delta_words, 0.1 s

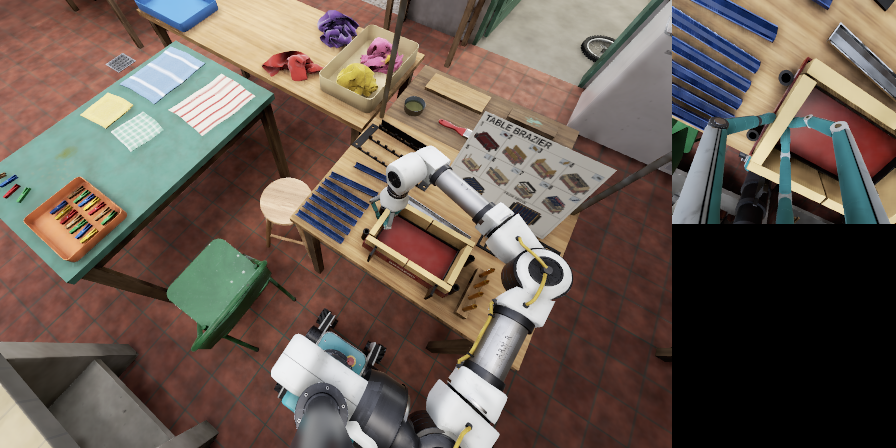R 165 884 408, -3 100 1, 83 3 -56, 13, tips 0 -20 199, 6 7 197, -7 7 198. Base. Camera 971, 0 91 41, 100 0 0

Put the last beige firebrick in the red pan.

R down 3 tipaway 0 close 1t500529489i495479494m503480495 B500500500
